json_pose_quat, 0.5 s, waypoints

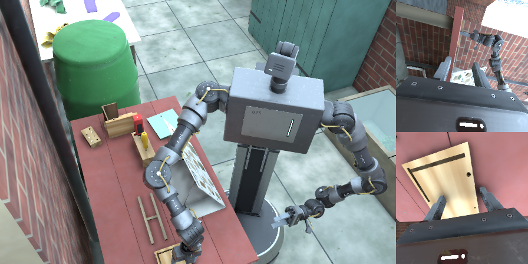R 551 -256 21, 8 -12 -99, -51 85 -15, 80. L 290 115 21, 53 -85 0, 0 0 100, 50. Base. Camera 1172 -139 1576, -65 -9 -75, -18 98 4
{"right": {"position": [0.551, -0.256, 0.021], "rotation": [0.024, -0.268, 0.961, -0.071], "gripper": 0.080}, "left": {"position": [0.290, 0.115, 0.021], "rotation": [0.679, 0.679, 0.196, 0.196], "gripper": 0.050}, "base": [0.000, 0.000, 0.000]}

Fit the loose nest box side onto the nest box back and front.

{"right": {"position": [0.499, -0.178, 0.014], "rotation": [0.016, -0.273, 0.960, -0.053], "gripper": 0.079}, "left": {"position": [0.291, 0.115, 0.021], "rotation": [0.679, 0.680, 0.195, 0.196]}, "base": [0.000, 0.000, -0.001]}
